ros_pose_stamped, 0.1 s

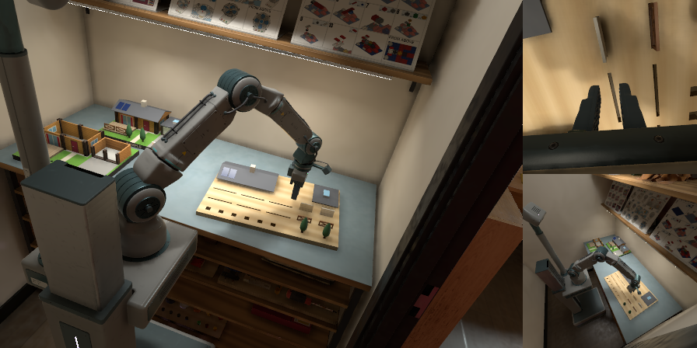R 512 -359 82, 0 0 -100, -100 1 0, 21. Base. Camera -570 -437 854, 82 17 -55, 29 -94 15
pose: {position: {x: 0.5123, y: -0.3589, z: 0.0820}, orientation: {x: -0.702, y: 0.712, z: 0.001, w: 0.001}}
gripper: {position: 0.0207}
base: {forward: 0.0000, left: 0.0000, turn_left: 0.000}

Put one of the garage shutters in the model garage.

pose: {position: {x: 0.5160, y: -0.3948, z: 0.0765}, orientation: {x: -0.727, y: 0.686, z: 0.001, w: 0.001}}
